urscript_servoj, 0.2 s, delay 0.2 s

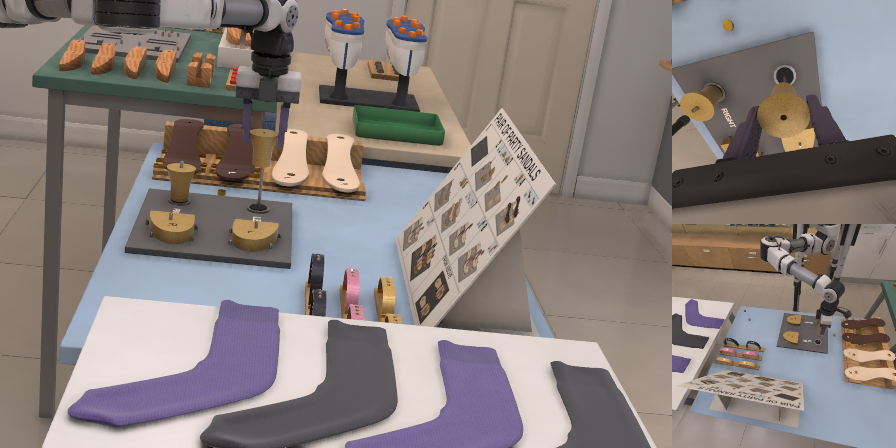R joints 51 100 -94 112 -83 82 -30, 702 36 150, 1 0 -100, 100 0 1, 51. Torso joints 596. Base. Camera 703 -1860 687, 7 94 -34, 99 -3 12
servoj([0.8948, 1.7371, -1.6410, 1.9492, -1.4449, 1.4392, -0.5286])
rq_move(138)
set_torso([0.596])
set_base([0.000, 0.000, 0.0000])

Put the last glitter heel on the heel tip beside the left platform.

servoj([0.8967, 1.7271, -1.6483, 1.9454, -1.4526, 1.4287, -0.5345])
rq_move(162)
